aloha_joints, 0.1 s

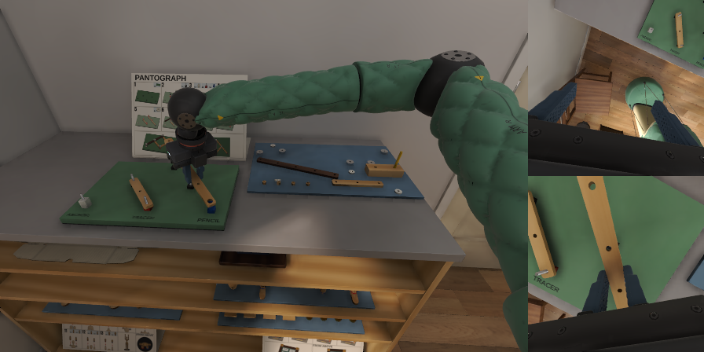R joints 103 21 -99 107 -93 74 56, 717 119 85, 23 13 -96, 52 -86 0, 23. L joints 169 67 -134 101 121 -116 30, 548 542 485, 0 0 -100, 0 -100 0, 110. Torso joints 538. Base. Head -6 34. Camera 148 -5 465, 82 -10 -57, -11 -99 0
[2.949, 1.172, -2.332, 1.762, 2.120, -2.023, 0.524, 1.00, 1.795, 0.369, -1.721, 1.871, -1.626, 1.288, 0.979, 0.21, 0.538, 0.000, 0.000, 0.000, -0.112, 0.594]

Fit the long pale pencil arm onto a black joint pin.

[2.948, 1.172, -2.332, 1.762, 2.120, -2.023, 0.524, 1.00, 1.786, 0.357, -1.720, 1.842, -1.582, 1.311, 0.951, 0.00, 0.537, 0.000, 0.000, 0.000, -0.112, 0.595]
